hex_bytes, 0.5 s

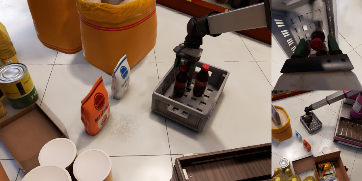R 221 666 796, -20 94 -28, -81 0 59, 61. Camera 854, 1 71 70, 100 -1 0

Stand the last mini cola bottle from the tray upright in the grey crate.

9967FC37E8008008005AF
